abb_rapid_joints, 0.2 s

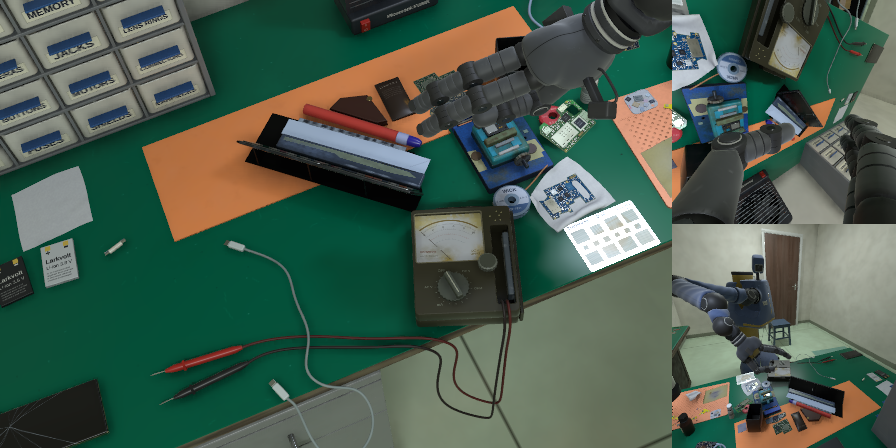R joints 32 107 -40 88 -43 32 53, 645 -878 884, 61 25 -75, 52 59 61, 65, tips 0 2 169, 15 90 178, -15 90 178. Torso joints 461. Camera 457 -245 1724, 30 -44 -85, -91 -40 -11
MoveAbsJ [31.7,106.6,-40.0,88.0,-42.6,32.0,52.8], vmax, fine, tool0;
g_MoveTo 65.4;
Set_thumb [0.0,2.3,168.9];
Set_index [15.2,90.2,178.2];
Set_middle [-15.2,90.2,178.2];
Set_torso [461.5];

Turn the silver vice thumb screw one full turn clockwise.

MoveAbsJ [35.1,106.2,-45.1,86.4,-38.3,31.9,55.2], vmax, fine, tool0;
g_MoveTo 66.0;
Set_index [15.2,90.1,178.2];
Set_middle [-15.2,90.1,178.2];
